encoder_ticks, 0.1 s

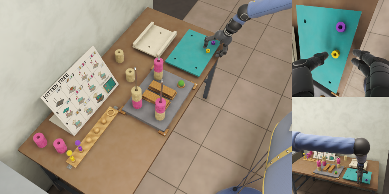R joints 87 92 -126 94 -30 -3 -90, 540 -814 62, 36 1 -93, -93 0 -36, 72, tips 0 -48 177, 15 46 178, -15 46 178. Torso joints 788. Base. Camera 425 588 1501, 22 -52 -83, -93 -37 -1
3034,3093,617,3117,1707,2019,1029,72,0,-48,177,15,46,178,-15,46,178,788,0,0,2048

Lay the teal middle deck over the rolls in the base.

3015,3071,606,3101,1737,2023,1039,63,0,-43,177,15,41,178,-15,41,178,788,0,0,2048
